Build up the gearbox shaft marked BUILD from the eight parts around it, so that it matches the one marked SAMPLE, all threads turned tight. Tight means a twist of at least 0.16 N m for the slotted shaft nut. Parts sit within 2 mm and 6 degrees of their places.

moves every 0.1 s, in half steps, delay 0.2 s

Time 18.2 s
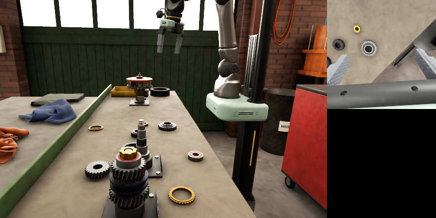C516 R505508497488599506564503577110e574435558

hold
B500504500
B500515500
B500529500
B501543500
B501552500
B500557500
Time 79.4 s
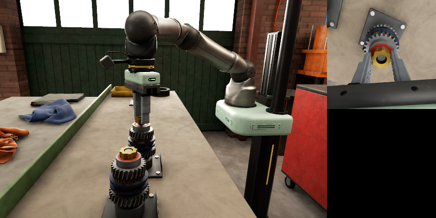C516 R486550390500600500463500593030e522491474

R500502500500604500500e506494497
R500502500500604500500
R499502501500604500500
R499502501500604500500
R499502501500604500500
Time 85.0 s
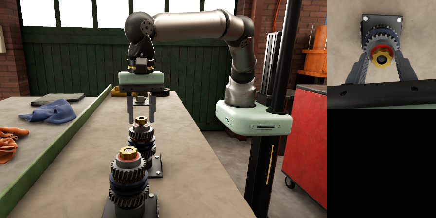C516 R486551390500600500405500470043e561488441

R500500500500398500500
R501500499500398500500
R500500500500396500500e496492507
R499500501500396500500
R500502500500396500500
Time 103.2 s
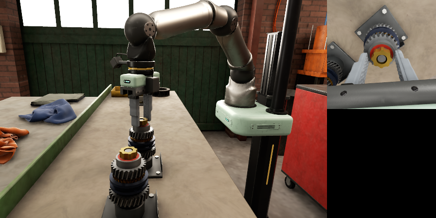C516 R486551390500600500531500595044e549479454

R500500500500396500500e493496510
R500500500499398501500
R501500499500428500500
R499500501500470500500
hold
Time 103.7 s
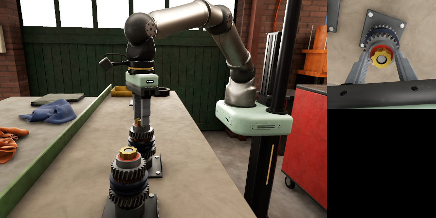C516 R486551390500600500445500584044e546478456

R501500499500500500460
R500500500500502500460
R500500500500502500460
hold
hold
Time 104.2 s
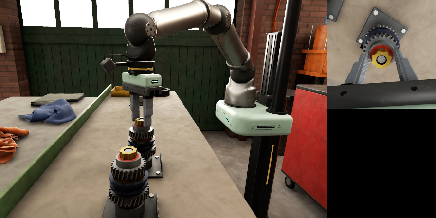C516 R486551390500600500435500576044e545478457

hold
R500500500500500500490
R500500500500500500490
R500500500500500500490
R500500500500532500500
R500500500500574500500
R500500500500598500500
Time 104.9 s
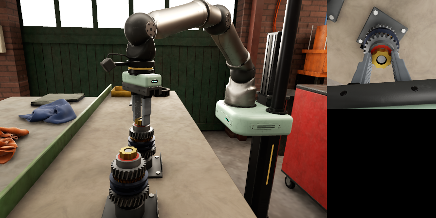C516 R486551390500600500438500578031e546478457

R500500500500604500500
R500500500500604500500
R500500500500602500500
R500500500500602500500
R500500500500604500500e517504486
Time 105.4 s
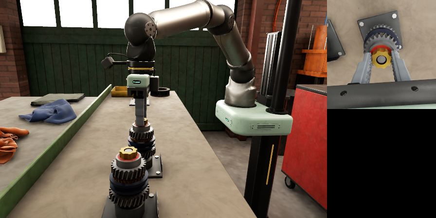C516 R486551390500600500517500599031e548478455

R500500500500604500500
R501500499500604500500
R500500500500604500500
R500500500500604500500
R500500500500604500500e516510484
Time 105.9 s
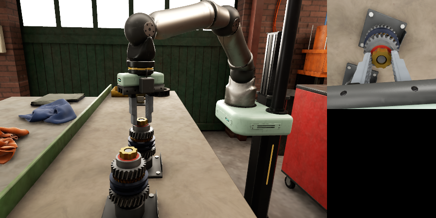C516 R486551390500600500592500540031e552479451

R500500500500604500500
R500500500500604500500
R499500499500604500500
R499500499500604500500
R499500499500604500500
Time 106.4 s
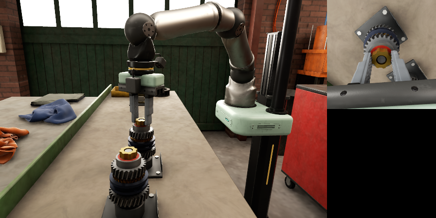C516 R486551390500600500583500444031e555481448

R500500500500604500500e511512486
R500500500500604500500
R500500500500602500500
R500500500500602500500
R500500500500604500500
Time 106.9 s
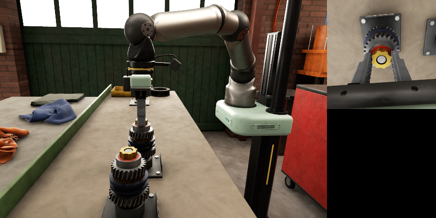C516 R486551390500600500488500401031e558485444

R500500500500606500500e511514486
R500500500500604500500
R500500500500604500500
R500500500500604500500
R500500500500604500500
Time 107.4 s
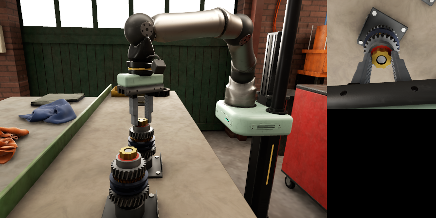C516 R486551390500600500415500447031e560487442

R500500500500604500500
R500500500501602499500e506520489
R500500500501604499500
R500502500500604500500
R501502501500572500500
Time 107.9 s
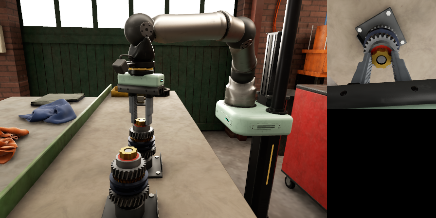C516 R486551390500600500409500542031e562490440

R501502501500532500500
hold
hold
R500500500500500500529
hold
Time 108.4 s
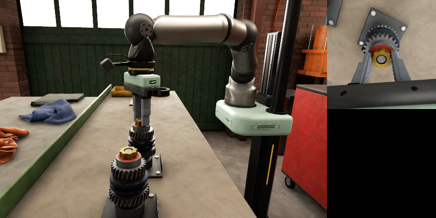C516 R486551390500600500443500582030e563492439

hold
hold
R500492500
R500470500e500502500
R507448507e507492499
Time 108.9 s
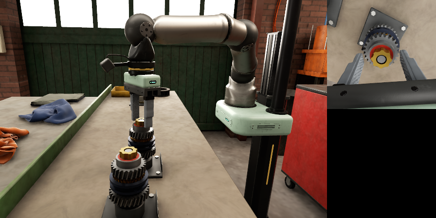C516 R486551390500600500443500582059e563492439

R520436523
R534432540
R545448554
R547464555
R540476545
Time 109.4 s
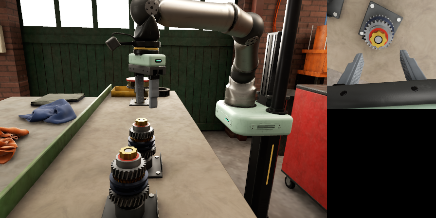C516 R491536397500600499443501582059e573481441

R527486532
R513494516
hold
hold
hold
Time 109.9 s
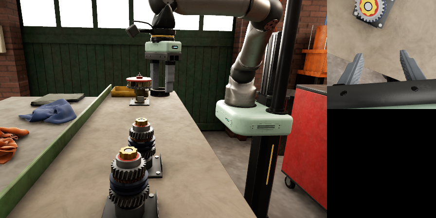C516 R499531406500600499443501582059e582474443

hold
hold
hold
hold
hold
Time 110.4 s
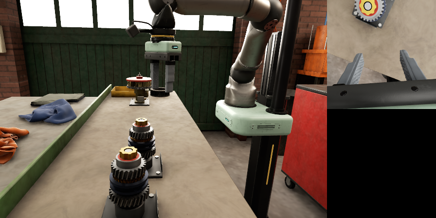C516 R499531406500600500443500582059e582474443

hold
hold
hold
hold
hold
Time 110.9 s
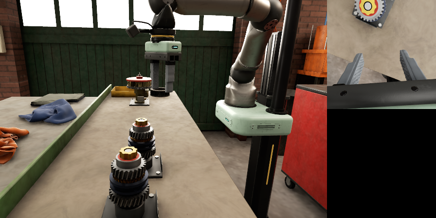C516 R499531406500600500443500582059e582474443

done
